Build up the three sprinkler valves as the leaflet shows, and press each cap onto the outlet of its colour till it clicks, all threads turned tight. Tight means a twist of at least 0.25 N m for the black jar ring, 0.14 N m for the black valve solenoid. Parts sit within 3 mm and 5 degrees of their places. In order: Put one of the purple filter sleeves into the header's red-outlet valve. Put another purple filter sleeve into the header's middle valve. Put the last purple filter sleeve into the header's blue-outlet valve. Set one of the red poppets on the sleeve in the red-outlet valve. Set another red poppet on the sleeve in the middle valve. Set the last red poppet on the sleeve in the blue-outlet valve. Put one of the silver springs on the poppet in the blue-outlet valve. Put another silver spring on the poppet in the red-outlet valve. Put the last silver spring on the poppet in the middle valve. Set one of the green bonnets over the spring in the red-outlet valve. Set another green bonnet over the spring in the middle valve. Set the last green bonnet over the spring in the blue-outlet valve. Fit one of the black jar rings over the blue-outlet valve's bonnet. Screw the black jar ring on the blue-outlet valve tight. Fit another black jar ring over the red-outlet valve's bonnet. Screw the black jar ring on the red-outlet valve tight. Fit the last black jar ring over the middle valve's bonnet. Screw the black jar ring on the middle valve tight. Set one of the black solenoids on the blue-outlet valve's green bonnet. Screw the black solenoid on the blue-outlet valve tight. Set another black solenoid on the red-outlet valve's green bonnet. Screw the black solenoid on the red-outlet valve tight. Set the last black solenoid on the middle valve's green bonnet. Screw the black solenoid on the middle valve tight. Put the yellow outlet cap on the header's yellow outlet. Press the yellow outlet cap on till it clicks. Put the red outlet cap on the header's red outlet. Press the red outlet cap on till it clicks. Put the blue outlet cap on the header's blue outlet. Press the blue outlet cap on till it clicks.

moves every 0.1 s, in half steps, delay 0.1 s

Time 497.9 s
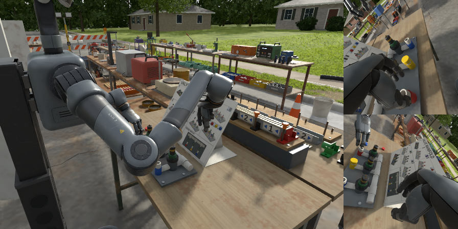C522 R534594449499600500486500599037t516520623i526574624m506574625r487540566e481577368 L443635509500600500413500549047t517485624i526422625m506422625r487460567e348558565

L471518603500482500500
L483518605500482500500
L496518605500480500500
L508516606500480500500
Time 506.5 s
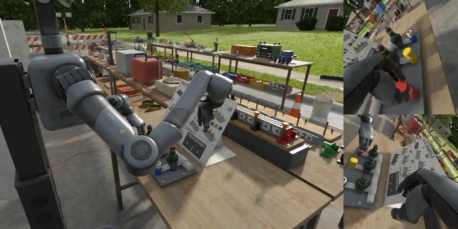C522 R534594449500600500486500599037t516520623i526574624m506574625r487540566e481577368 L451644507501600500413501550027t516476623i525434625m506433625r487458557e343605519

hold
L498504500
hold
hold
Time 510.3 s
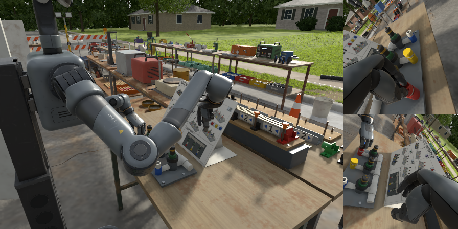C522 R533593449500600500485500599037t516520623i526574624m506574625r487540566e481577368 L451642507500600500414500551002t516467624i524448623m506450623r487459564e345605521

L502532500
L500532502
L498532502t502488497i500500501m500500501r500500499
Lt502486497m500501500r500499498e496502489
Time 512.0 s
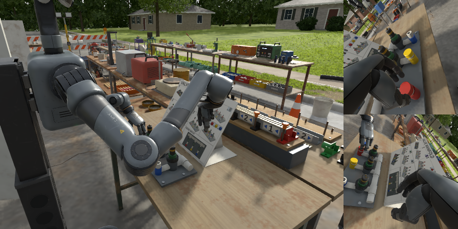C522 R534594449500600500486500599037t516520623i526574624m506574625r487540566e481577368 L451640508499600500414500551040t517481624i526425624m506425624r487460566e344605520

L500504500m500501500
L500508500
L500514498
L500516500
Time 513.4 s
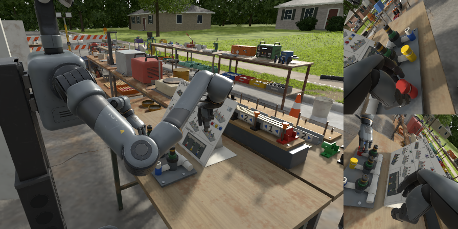C522 R534594449499600500486500599037t516520623i526574624m506574625r487540566e481577368 L451645508499600500414500551038t517480624i526426624m506426624r487460566e344605520

Li500504500m500504500
Lt500496500i500504500m500504500
Lt500496500i500504500m500504500
Lt500501500i500504500m500499500
Lt500498500i500501500m500501500
Lt501496499r500500498
L498500500t501494499m500503500r500500497
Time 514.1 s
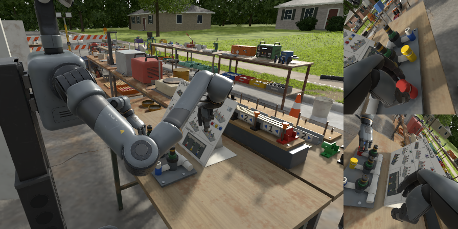C522 R534594449499600500486500599037t516520623i526574624m506574625r487540566e481577368 L451645508499600500414500551029t517476624i526431625m506430625r487460566e344605520

L498498500i500502499
L500496500t500496499m500503499r500500497
L500494500
hold
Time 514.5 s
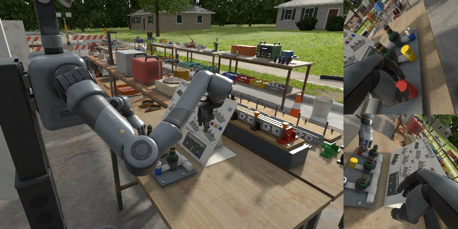C522 R534594449499600500486500599037t516520623i526574624m506574625r487540566e481577368 L451645508499600500414499551028t517475623i526431624m506431625r487459562e344605520

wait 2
Lt500498500i500501500m500501500
Lt500501500i500501500m500501500
Li500499500m500499500
L500498500500498500500t500502500i500498500m500498500
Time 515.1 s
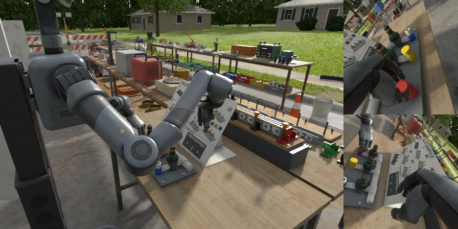C522 R534594449499600500486500599037t516520623i526574624m506574625r487540566e481577368 L451644508499600500414500551030t517477624i526430625m506430625r487459562e344605520

Lt500502500i500497500m500497500
Lt500503500i500497500m500497500
L498500498500498500500t500507500i501493500m500493499r500500502
L498496500r500500503
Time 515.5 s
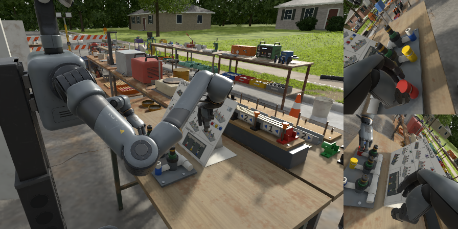C522 R534594449499600500486500599037t516520623i526574624m506574625r487540566e481577368 L451644508499600500413500549038t517480624i526426625m506426625r487460562e344605519

L498478500500506500500t500505500r500500504
L497460505500512500500
L483458528500518500500r500500502e500488531
L469466553500524500500e487478539
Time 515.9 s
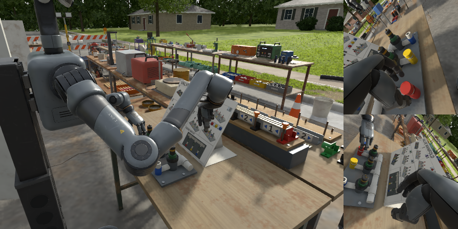C522 R534594449499600500486500599037t516520623i526574624m506574625r487540566e481577368 L449637510499600500417500556047t517485624i526421625m506421624r487460566e344604524

L459490571500528500500e478470545
L454514580500530500500e475468541
L453528582500532500500e480468536
L456532580500532500500e488472533
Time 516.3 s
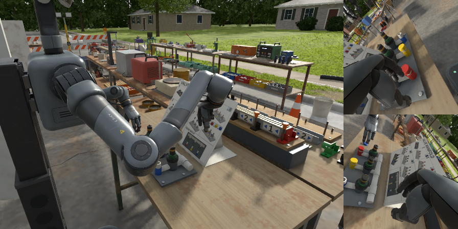C522 R534594449500600500486500599037t516520623i526574624m506574625r487540566e481577368 L439639527500600500432500574047t517485624i526421625m506421624r487460566e339597533

L463530570500530500500
L468528559500530502500
L477528541502526502500
L485526527502520500500
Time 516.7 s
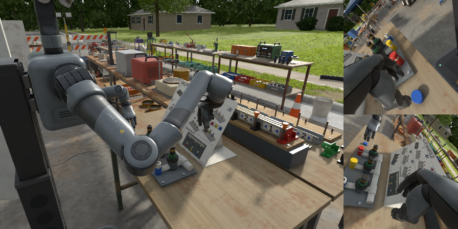C522 R534594449499600500486500599037t516520623i526574624m506574625r487540566e481577368 L432645540500600500448500586047t517485624i526421625m506421624r487460566e339593538

L492516512500512500500
L496504503
hold
hold
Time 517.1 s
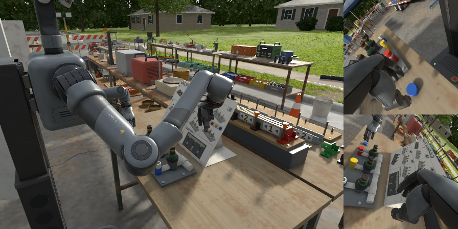C522 R534594449499600500486500599037t516520623i526574624m506574625r487540566e481577368 L431647542500600500455500589047t517485624i526421625m506421624r487460566e340592540

L497518496
L495536493
L497544494
L499544496
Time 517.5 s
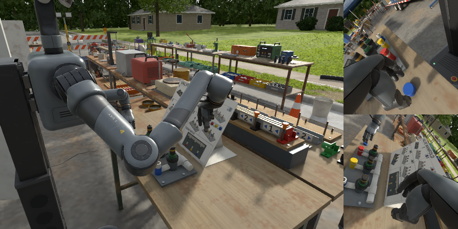C522 R534594449500600500486500599037t516520623i526574624m506574625r487540566e481577368 L430654541500600500455500589047t517485624i526421625m506421624r487460566e340594538

L500536498
L498528500
L500516500
hold
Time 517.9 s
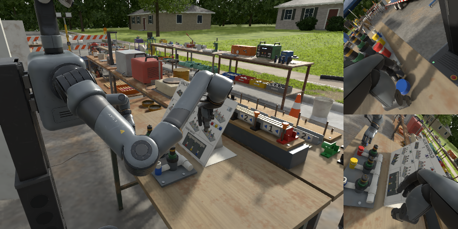C522 R534594449499600500486500599037t516520623i526574624m506574625r487540566e481577368 L430660541500600500455500589047t517485624i526421625m506421624r487460566e341595537

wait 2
Lt500495500i500505500m500505500
hold
Lt500495500
Lt500496500i500505500m500505500
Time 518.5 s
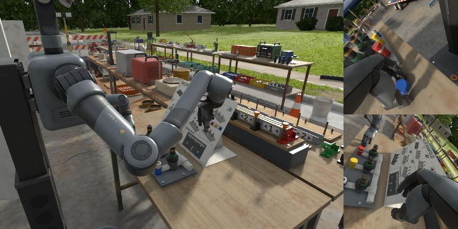C522 R534594449499600500486500599037t516520623i526574624m506574625r487540566e481577368 L430660541500600500455500589041t517482624i526425625m506425624r487460566e341595537

Lt500496500i500505500
Lt500496500m500505500
Lt500496500i500505500m500505500
Lt500496500i500505500
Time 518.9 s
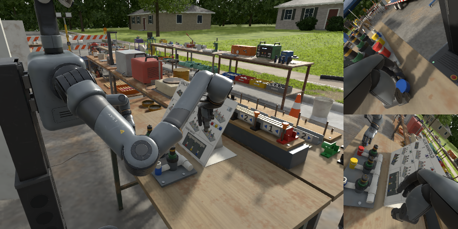C522 R534594449499600500486500599037t516520623i526574624m506574625r487540566e481577368 L430660541500600500455500589030t517477624i526430625m506430624r487460566e341595537

Lt500501500m500499500
Lt501494498i500501499m500502499
Lt501487497i500503499m500505498r500500497
hold
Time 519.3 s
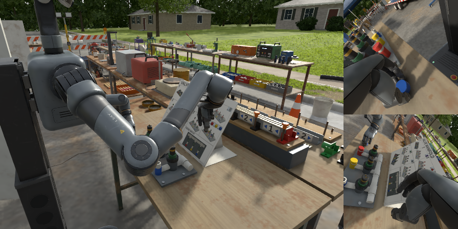C522 R534594449499600500486500599037t516520623i526574624m506574625r487540566e481577368 L430660541500600500455500589029t517478624i525433625m506431624r487460566e341595537

L500486500t501489498i500505499r500500497
L500462500r500500497
L506440489m500506498r500500497
L517424472500498500500i500506499r500500497
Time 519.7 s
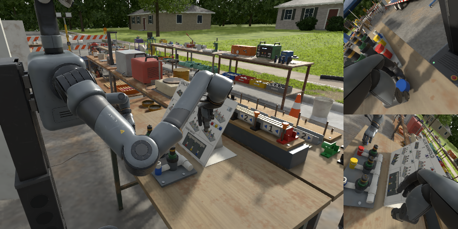C522 R534594449499600500486500599037t516520623i526574624m506574625r487540566e481577368 L430655541500600500455500589027t517475623i525432625m506432624r487460562e340593538

L529424452498496500500
L542440431498494500500t501488497r500499497e524516495
L551458417500494500500t501487497i500506498m500507498e537524489
L556470412500494500500i500507498r500499498e544526487
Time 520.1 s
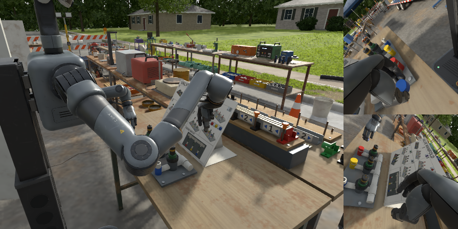C522 R534594449499600500486500599037t516520623i526574624m506574625r487540566e481577368 L438640528500600500452500588027t517475623i525432625m506432624r487459559e344596538

L558480410500494500500r500499498e550528486
L558488408500492500500e554530482
L556494410500492500500t501486497r500499499e555530477
L556498410500492498500t501485497m500507498e558528473
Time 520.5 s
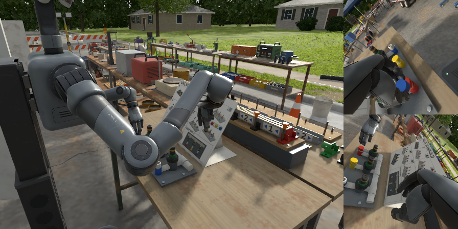C522 R534594449500600500486500599037t516520623i526574624m506574625r487540566e481577368 L449636510499600500448499585027t517475623i525432624m506432624r487458557e353601535

L558500408500492498500e561526468
L558500408500492498500e564522463
L558500408500494498500e565518459
L558500408500494498500e565516457
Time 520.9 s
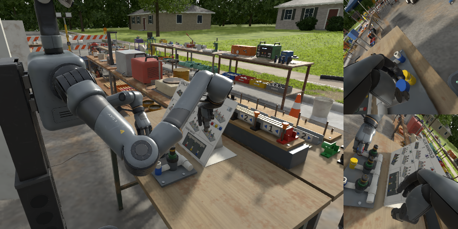C522 R534594449500600500486500599037t516520623i526574624m506574625r487540566e481577368 L464636487499600501442499582026t517475624i525432624m506432624r486457556e371607526

L558500408498492500500e567512455
L556500410498492500500e567506459
L553500415500494498500e568492481
L548500422500494498500e569482501
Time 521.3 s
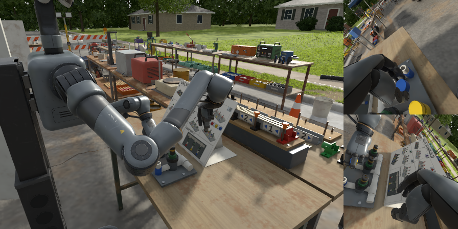C522 R534594449500600500486500599037t516520623i526574624m506574625r487540566e481577368 L477636467499600500438499579026t517475624i525432624m506432624r486457556e386608518

L537508440e557480511
L522522465500496498500e536484516
L511522484e515488513
L504512497e503494507
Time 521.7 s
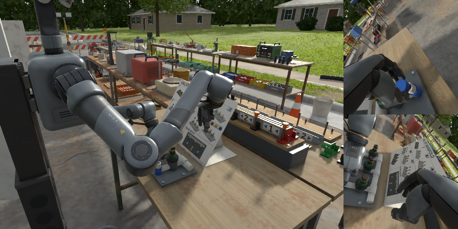C522 R534594449499600500486500599037t516520623i526574624m506574625r487540566e481577368 L484639455500600501436499577026t517475624i525432624m506432624r486457557e396604521

hold
hold
hold
L498510498
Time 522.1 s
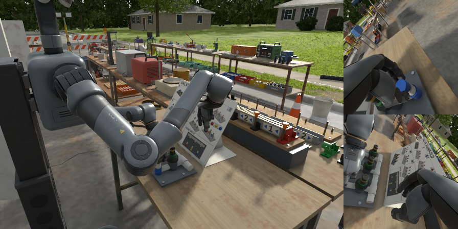C522 R534594449500600500486500599037t516520623i526574624m506574625r487540566e481577368 L484640455500600501436500577026t517475624i525432624m506432624r486457557e396604521

L493516497500500498500
L493516497499502496500
L498512498499502496500
L500516500
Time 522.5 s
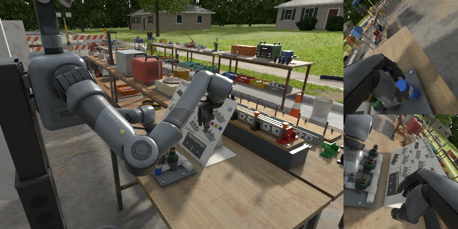C522 R534594449499600500486500599037t516520623i526574624m506574625r487540566e481577368 L483643455502600500436501577026t517475624i525432624m506432624r486457557e394605521

L500518500
L500516500
L500514502
hold
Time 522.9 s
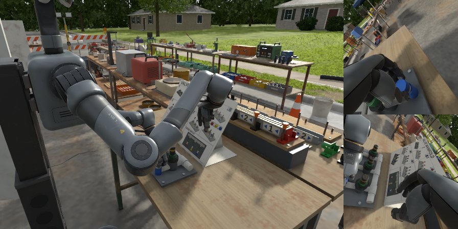C522 R534594449499600500486500599037t516520623i526574624m506574625r487540566e481577368 L483646454502600500436502577026t517475624i525432624m506432624r486457557e393605521

hold
hold
Lt501489497i500505499m500506498
Lt500496499i500502499m500502499
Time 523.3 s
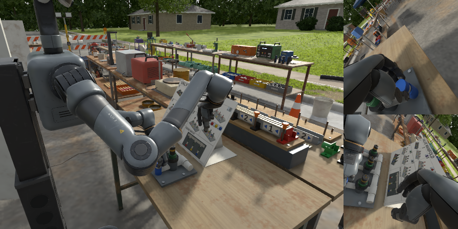C522 R533594449500600500486500599037t516520623i526574624m506574625r487540566e481577368 L483646454503600500436502577026t517475623i525432624m506432624r486457557e393605521

L498508502500498500500t500501500i500499500m500499500
Lt500501500i500499500m500499500
L500508502t500502500i500498500m500498500
L500504500500498502500t500502500i500498500m500498500
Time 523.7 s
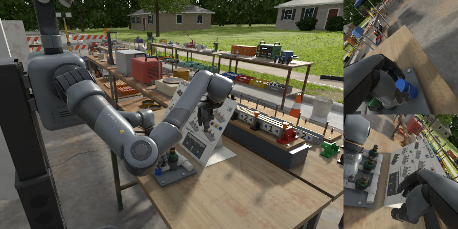C522 R534594449499600500486500599037t516520623i526574624m506574625r487540566e481577368 L483647455503600500436502577030t516477623i526430624m506430624r486457557e392605520

Lt500503500i500497500m500497500
L500496500
L500484500498502500500r500502504
L500472500498504502500r500501505
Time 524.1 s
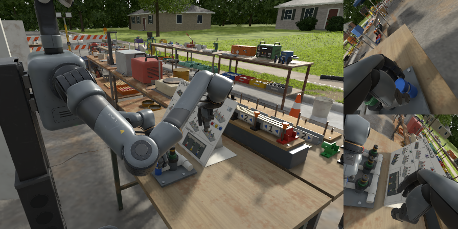C522 R534594449499600500486500599037t516520623i526574624m506574625r487540566e481577368 L483645455502600500436502577036t516479623i526428624m506427624r487458557e393605521

L504472501r500501505
L508476500498500502500r500501506e523488512
L506486499r500501505
L502496500500500502500
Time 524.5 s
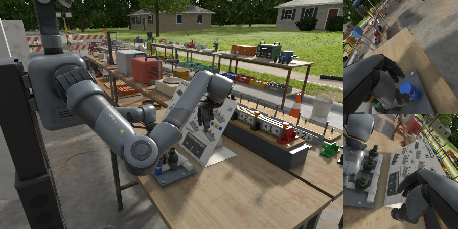C522 R534594449499600500486500599037t516520623i526574624m506574625r487540566e481577368 L484641455500600499436501577036t516480623i526427624m506427624r487460565e396603523

Lr500500502
hold
Lt501497500i500502500m500502500
Lt501495500i500504500m500505500
hold
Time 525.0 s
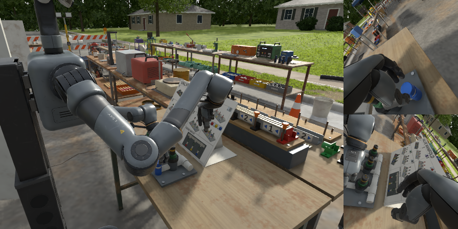C522 R534594449500600500486500599037t516520623i526574624m506574625r487540566e481577368 L484640455500600499436500577034t517479623i526428624m506428624r487460567e397603523

L498502500t500496500i500504500m500505500
Lt500496500i500504500m500505500
L498502498i500504500
L498502498t500496500i500504500m500505500
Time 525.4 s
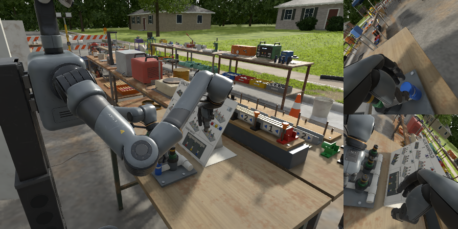C522 R534594449499600500486500599037t516520623i526574624m506574625r487540566e481577368 L484641455500600499436500577023t517473623i525433624m506434624r487460567e396603522

Lt500496500i500504500m500505500
L498502500t500496500i500504500m500505500
L498504500t500496500i500504500m500505500
L498508500t500496500i500504500m500505500
